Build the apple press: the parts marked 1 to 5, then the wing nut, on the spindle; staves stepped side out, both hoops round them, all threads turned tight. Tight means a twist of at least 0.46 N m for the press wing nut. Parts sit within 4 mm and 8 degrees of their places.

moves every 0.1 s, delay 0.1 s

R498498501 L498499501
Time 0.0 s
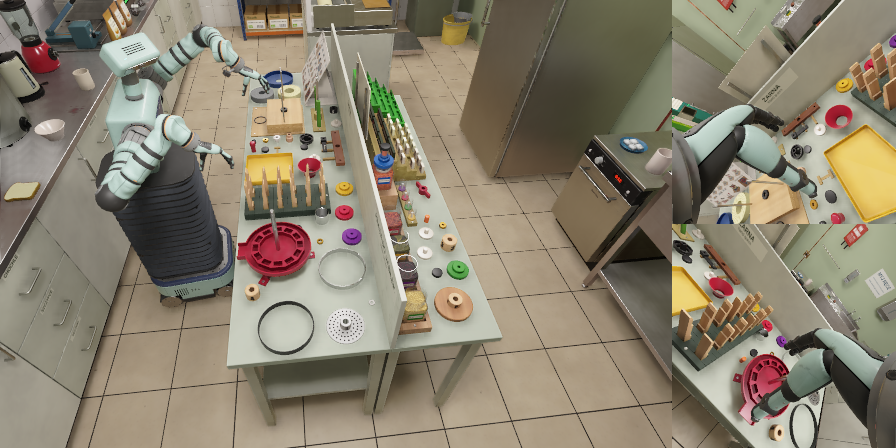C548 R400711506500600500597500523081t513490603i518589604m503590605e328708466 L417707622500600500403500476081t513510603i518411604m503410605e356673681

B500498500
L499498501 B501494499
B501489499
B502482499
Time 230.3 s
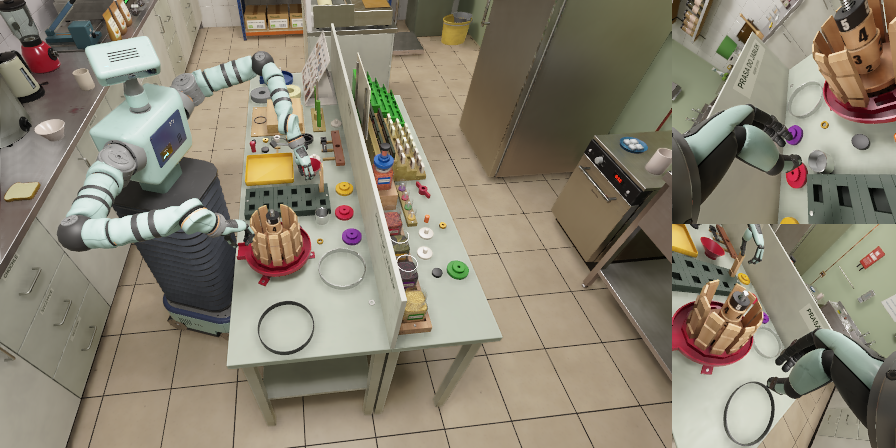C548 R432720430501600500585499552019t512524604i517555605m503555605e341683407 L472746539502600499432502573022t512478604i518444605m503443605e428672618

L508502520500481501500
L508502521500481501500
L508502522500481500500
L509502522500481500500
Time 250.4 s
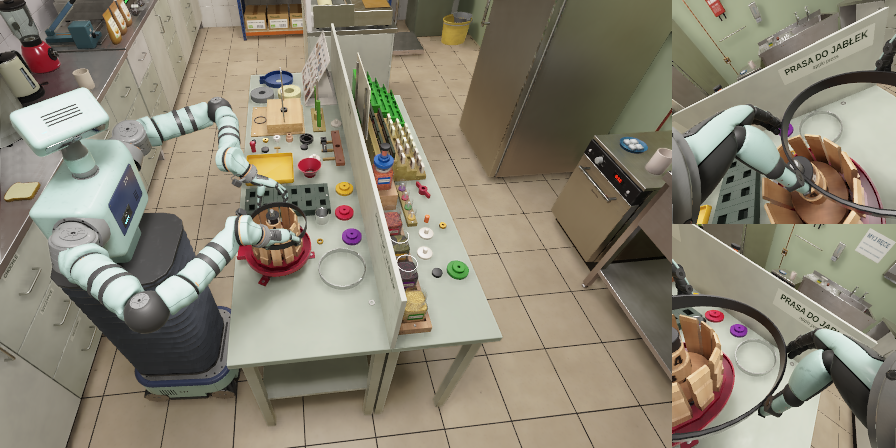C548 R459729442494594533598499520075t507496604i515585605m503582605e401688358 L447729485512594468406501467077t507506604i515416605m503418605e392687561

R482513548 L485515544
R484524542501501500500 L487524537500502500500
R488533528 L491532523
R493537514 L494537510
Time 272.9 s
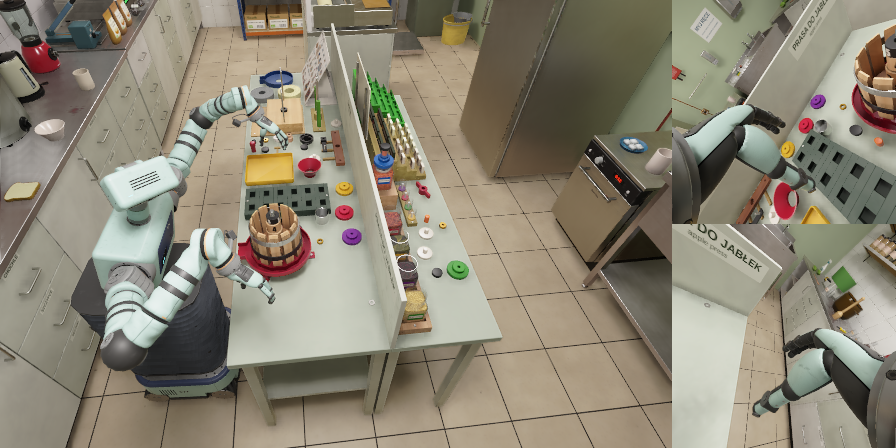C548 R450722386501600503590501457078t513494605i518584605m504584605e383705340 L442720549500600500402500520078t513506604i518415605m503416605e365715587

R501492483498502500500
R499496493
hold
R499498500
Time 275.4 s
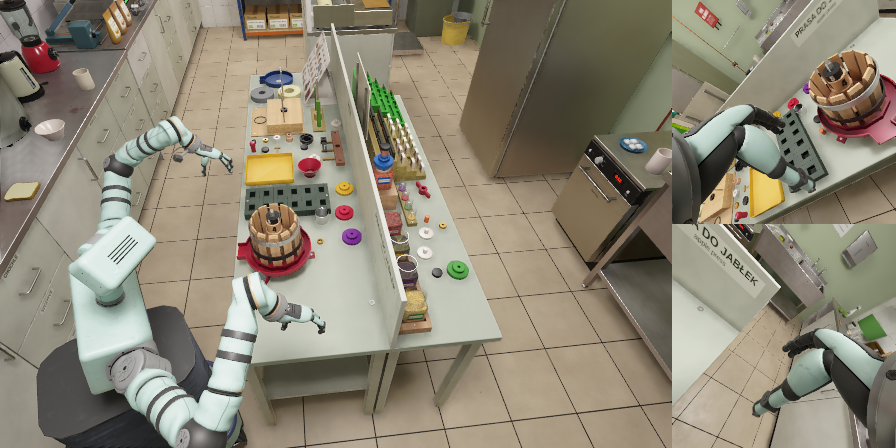C548 R485720362500600500600500504078t513494605i518584605m504584605e449705292 L394720506501600500405500470078t513506604i518415605m503416605e308715497

B491428557
B491429557
B492430556
B492432555
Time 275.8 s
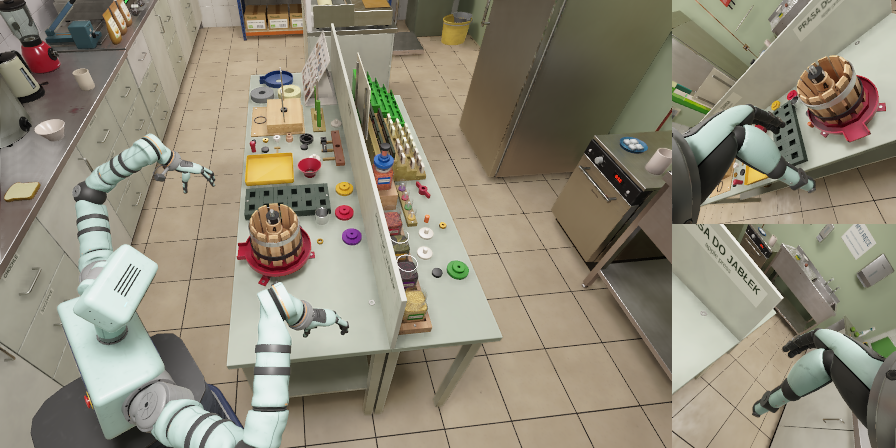C548 R499720360500600500598500521078t513494605i518584605m504584605e475705285 L384720485501600500412500453078t513506604i518415605m503416605e301715462

B492434553
B492437551
B493440548
B493444545
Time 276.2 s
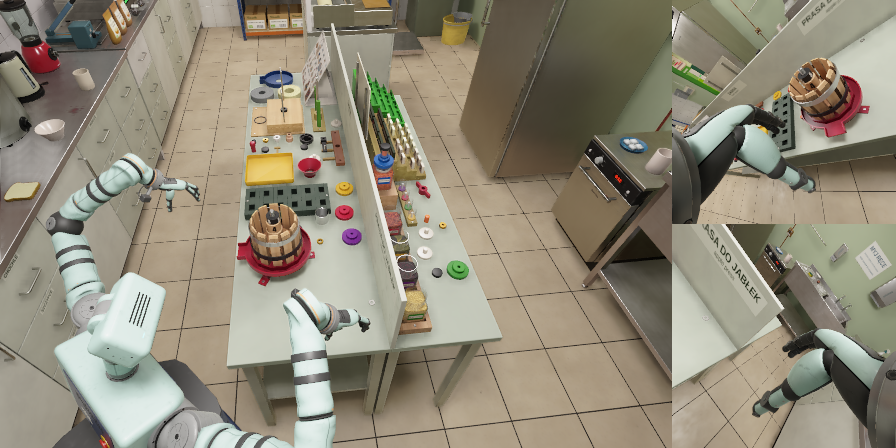C548 R512720361500600500593500537078t513494605i518584605m504584605e499705283 L378720466500600500420500440078t513506604i518415605m503416605e299715430

B493448542
B494452539
B494456535
B494461531
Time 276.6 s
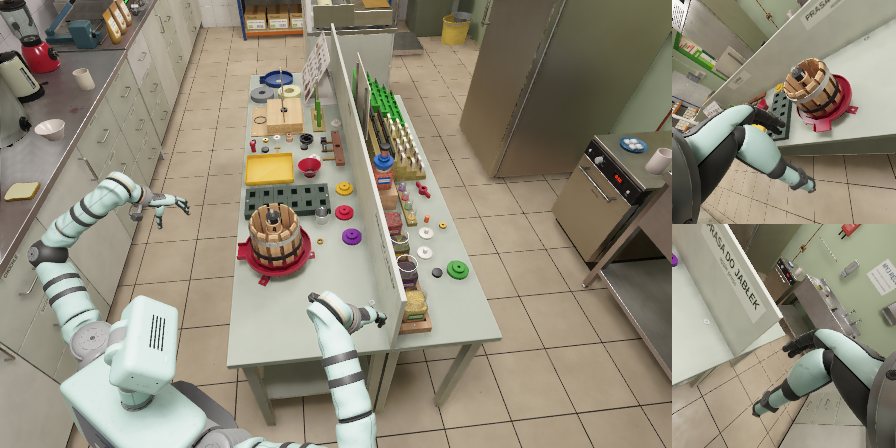C548 R521720363500600500588500548078t513494605i518584605m504584605e518705284 L375720450500600500428500430078t513506604i518415605m503416605e302715406

B495467527
B496472522
B497478518
B498484514
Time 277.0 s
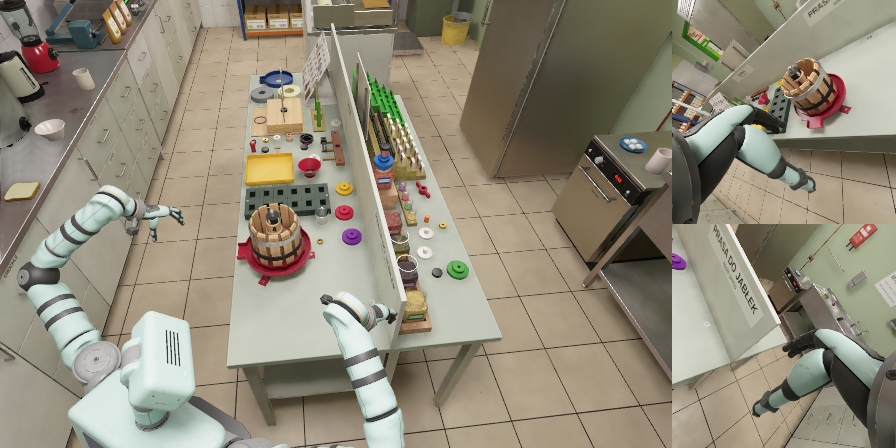C548 R527720364500600501584500554078t513494605i518584605m504584605e527705285 L375720441500600500433500425078t513506604i518415605m503416605e304715394

B498490509
B499495503
B501496501
B503493502
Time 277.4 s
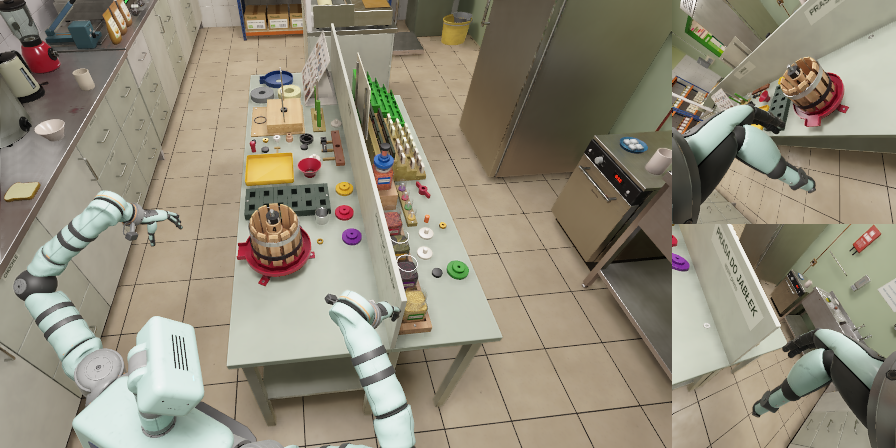C548 R529720365500600500582500557078t513494605i518584605m504584605e532705286 L375720438500600500436500423078t513506604i518415605m503416605e306715388

B505487504
B507481505
B509475506
B512469508
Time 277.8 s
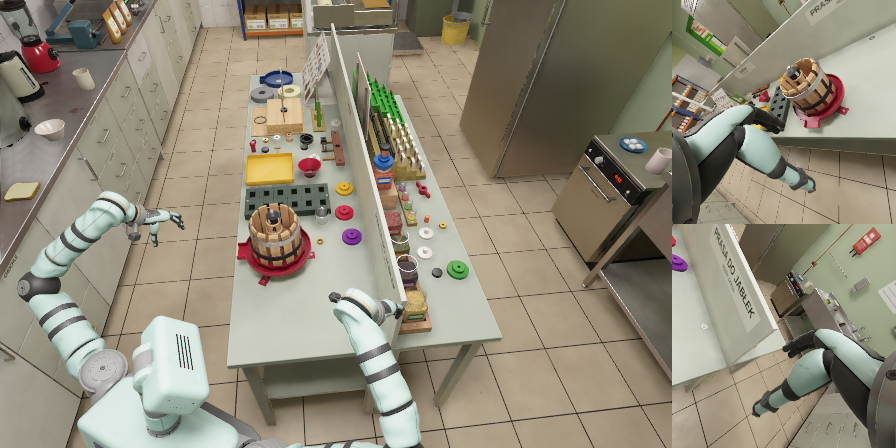C548 R534720366500600500582500558078t513494605i518584605m504584605e540705287 L379720437501600500437500423078t513506604i518415605m503416605e313715386

B514463510
B516458511
B517454512
B519450513
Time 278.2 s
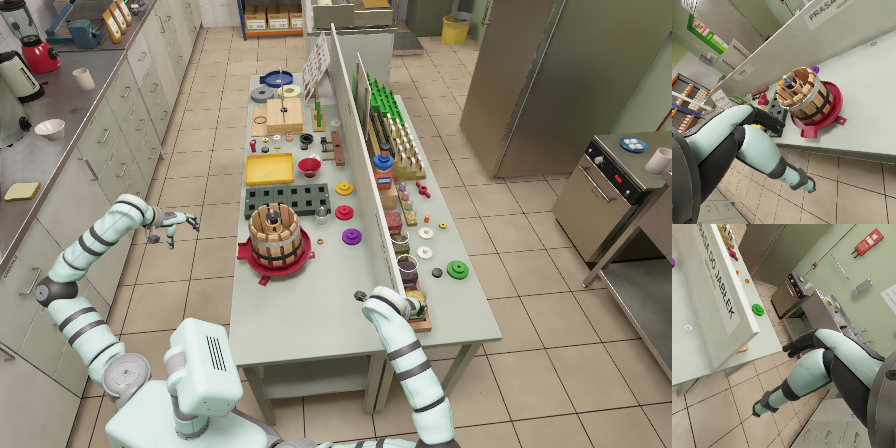C548 R547720369500600500580500560078t513494605i518584605m504584605e554705290 L391720435501600500439500421078t513506604i518415605m503416605e324715383

B521446514
B523443515
B523440516
B524437517
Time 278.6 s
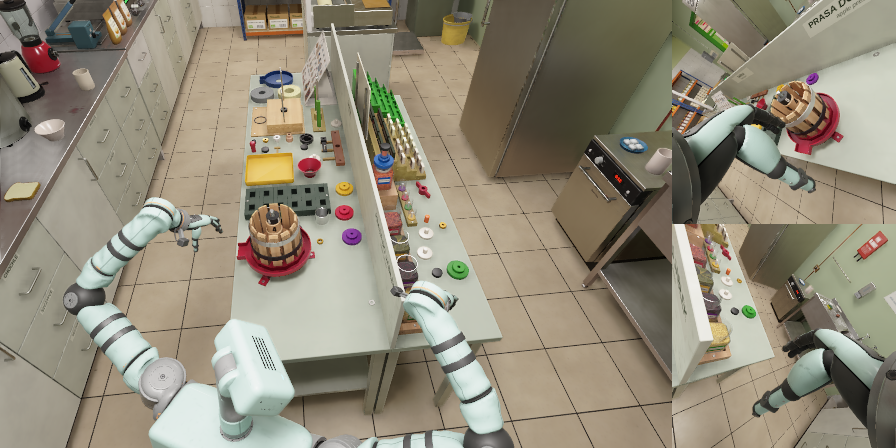C548 R572720374500600500577500564078t513494605i518584605m504584605e586705296 L413720433501600500443500418078t513506604i518415605m503416605e351715377

B525435517
B526434518
B526434518
B526433518
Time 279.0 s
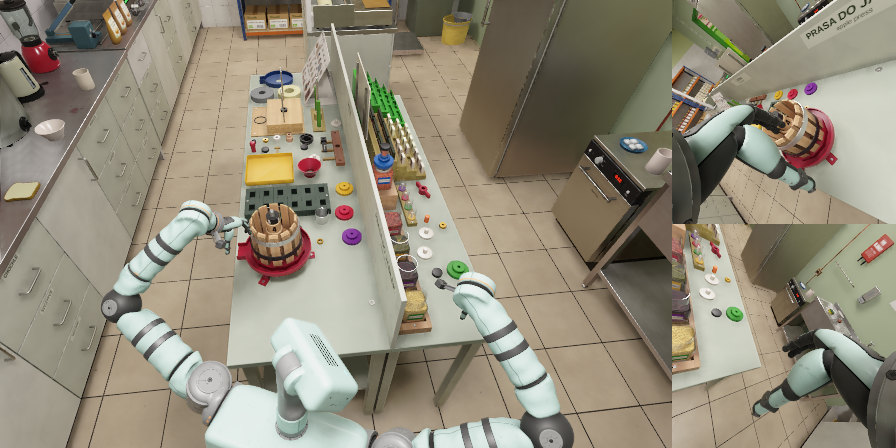C548 R595720380500600500574500567078t513494605i518584605m504584605e609705302 L433720432501600500447500415078t513506604i518415605m503416605e371715373

B526433518
B525434517
B525435517
B524437517
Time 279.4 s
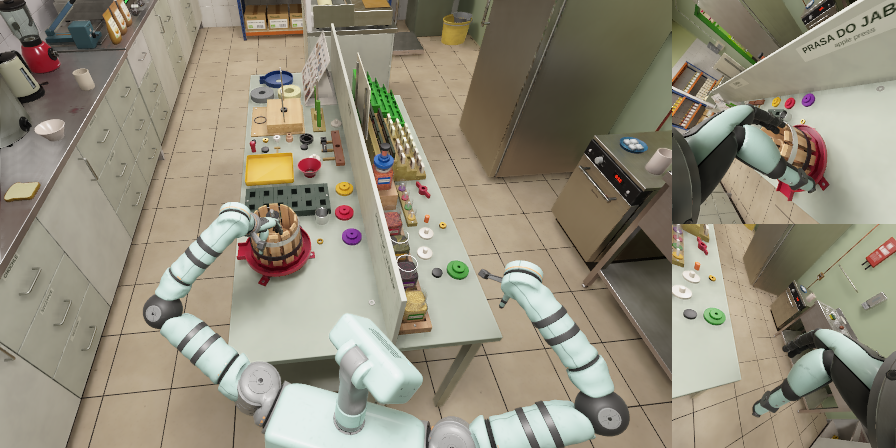C548 R625720390500600500570500572078t513494605i518584605m504584605e646705315 L460720432500600500452500412078t513506604i518415605m503416605e404715369

B523440516
B522443515
B521446514
B519450513
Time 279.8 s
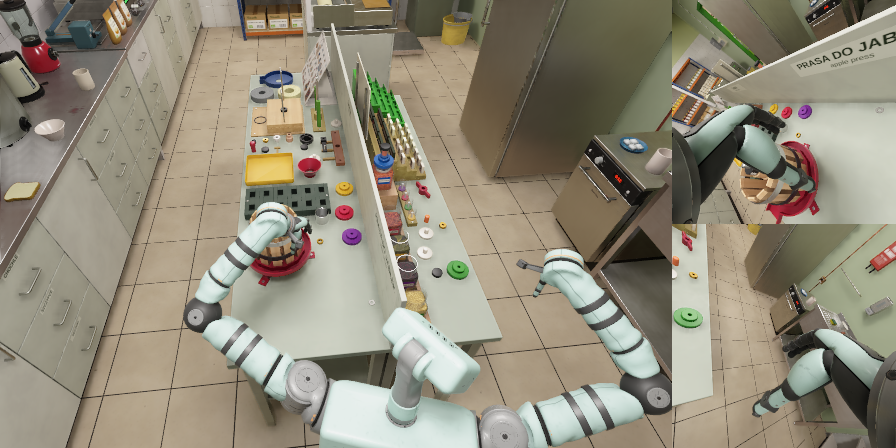C548 R648720399500600500566500575078t513494605i518584605m504584605e672705324 L481720433500600500456500410078t513506604i518415605m503416605e428715368

B518455512
B516459511
B514464510
B511469508
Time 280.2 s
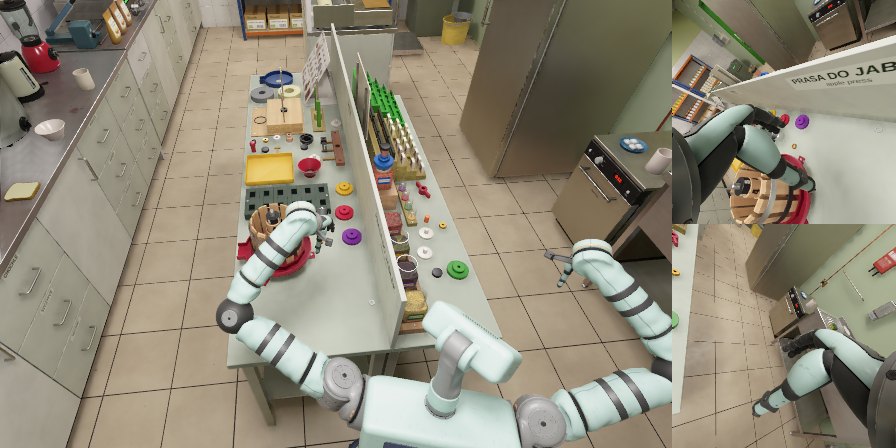C548 R665720407500600500563500577078t513494605i518584605m504584605e691705333 L497720434500600500460500409078t513506604i518415605m503416605e445715367

B509475507
B507481505
B505487503
B503492502
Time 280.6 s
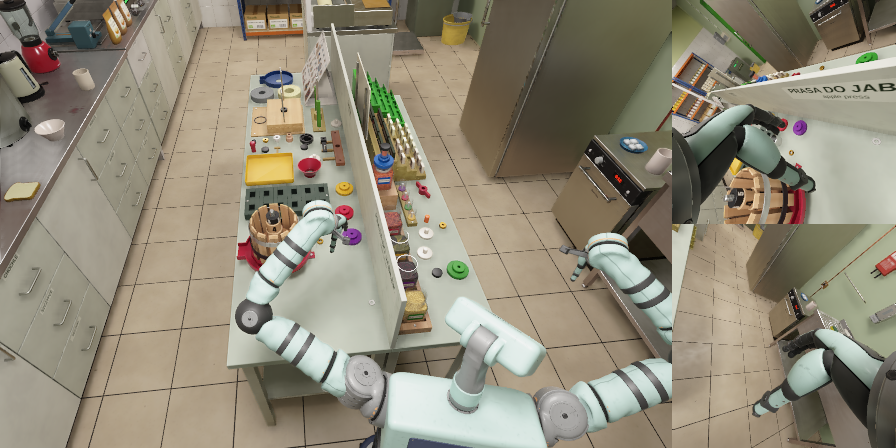C548 R673720411500600500562500579078t513494605i518584605m504584605e699705336 L505720435500600500461500408078t513506604i518415605m503416605e453715367

hold
hold
hold
B500499501
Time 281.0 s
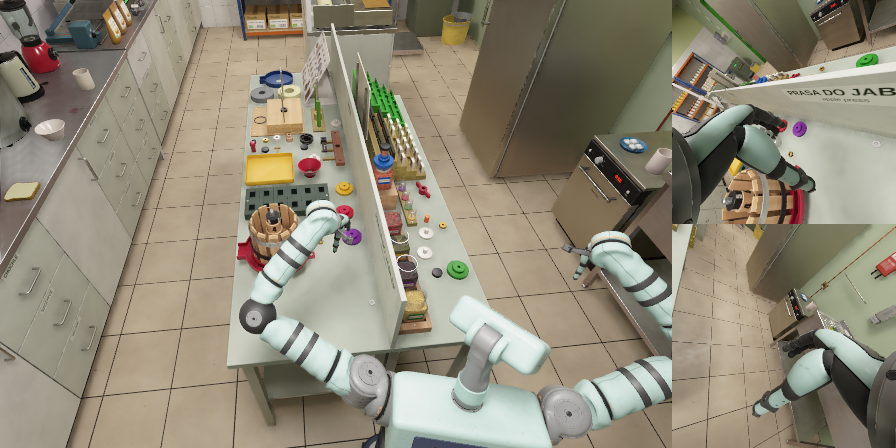C548 R674720412500600500562500579078t513494605i518584605m504584605e700705337 L505720435500600500461500408078t513506604i518415605m503416605e454715367

B500495506
B500489512
B501483519
B501477526
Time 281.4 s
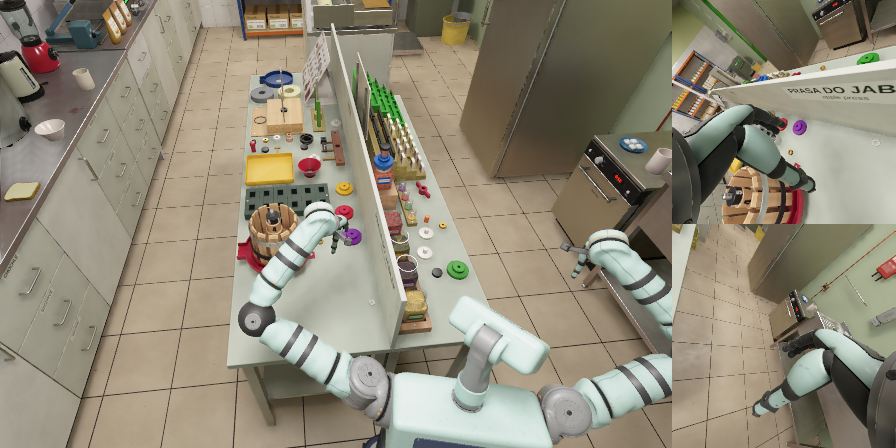C548 R673720413500600500560500580078t513494605i518584605m504584605e702705339 L505720434501600500463500407078t513506604i518415605m503416605e455715365

B502471533
B502465539
B502460545
B503455550
